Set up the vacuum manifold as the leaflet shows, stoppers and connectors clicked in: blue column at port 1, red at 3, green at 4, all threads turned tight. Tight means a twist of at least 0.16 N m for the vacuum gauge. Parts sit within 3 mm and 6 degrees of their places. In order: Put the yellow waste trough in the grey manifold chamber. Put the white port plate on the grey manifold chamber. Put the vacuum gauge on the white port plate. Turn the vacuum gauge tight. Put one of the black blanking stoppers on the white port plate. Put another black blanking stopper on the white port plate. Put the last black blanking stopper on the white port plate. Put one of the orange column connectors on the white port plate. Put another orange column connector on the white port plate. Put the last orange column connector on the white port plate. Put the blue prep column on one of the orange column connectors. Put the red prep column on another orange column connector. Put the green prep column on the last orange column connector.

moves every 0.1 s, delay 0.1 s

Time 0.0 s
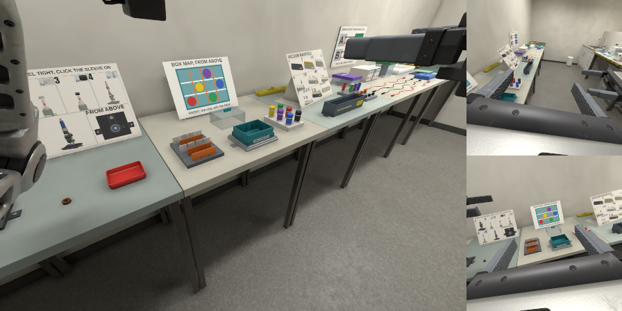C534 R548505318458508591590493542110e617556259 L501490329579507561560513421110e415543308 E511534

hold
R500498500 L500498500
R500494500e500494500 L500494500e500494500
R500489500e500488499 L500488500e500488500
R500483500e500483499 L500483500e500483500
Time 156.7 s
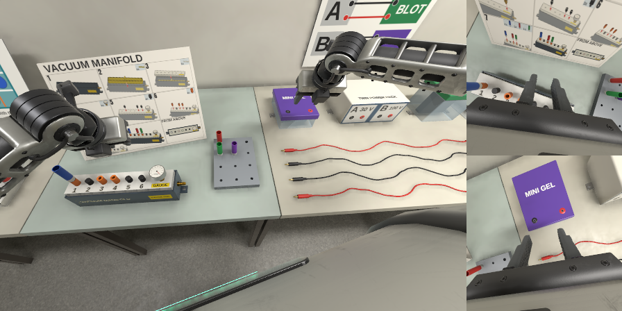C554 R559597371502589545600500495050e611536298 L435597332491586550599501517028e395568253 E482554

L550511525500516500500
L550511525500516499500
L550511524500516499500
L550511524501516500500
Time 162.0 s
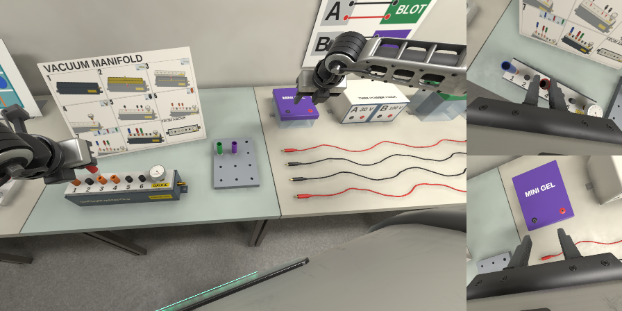C554 R559597371502589545600500495050e611536298 L413597313482586548594500534017e381560228 E482554

hold
hold
L500503500
L500505500
L500506500
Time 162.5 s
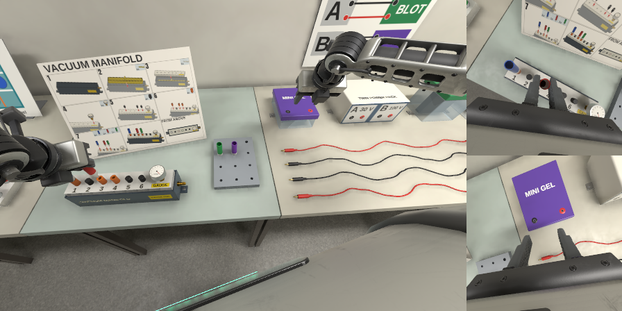C554 R559597371502589545600500495050e611537298 L413597313482586548594500534017e381560228 E482554

L501506500
L501507500
L500507500
L499506500
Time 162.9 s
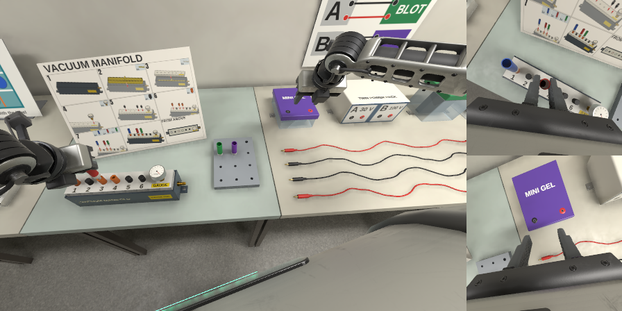C554 R559597371502589545600500495050e611536298 L413600313482586548594500534017e382561228 E482554

L500505500
L500503500
hold
L500501500
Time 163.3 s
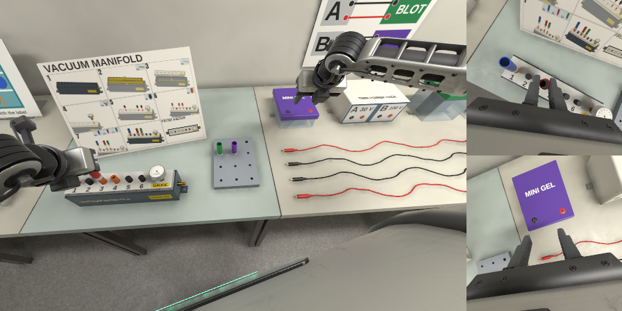C554 R559597371502589546600500495050e611536298 L413602313482586548594500534017e382562228 E482554

hold
L500501500500500500508
L500500500
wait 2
L500499500
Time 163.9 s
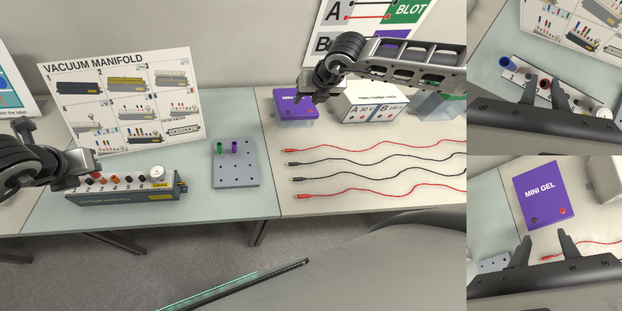C554 R559597371502589545600500495050e611537298 L413602313482586548594500534025e382562228 E482554

hold
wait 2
L500492500
L500483500
L500477500
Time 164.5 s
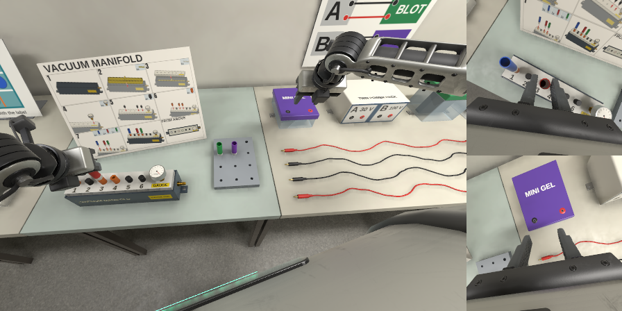C554 R559597371502589545600500495050e611536298 L413599313482586548594500534025e381561228 E482554

L501475501
L509481504500502500500
L520489509500503500500
L533499515500506500500
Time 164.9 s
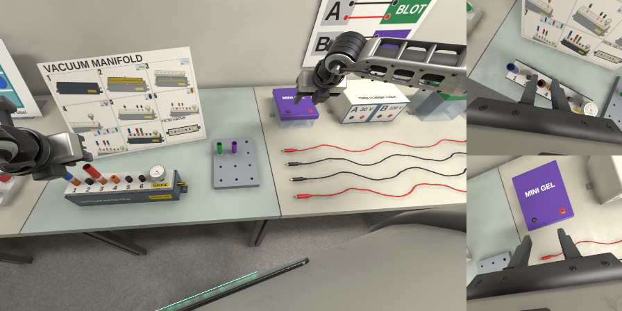C554 R559597371502589546600500495050e611537298 L416590314483586549595500532025e382560234 E482554

L542507519500509500500
L546512521499512500500
L547513521500514500503
L548513521500515500500
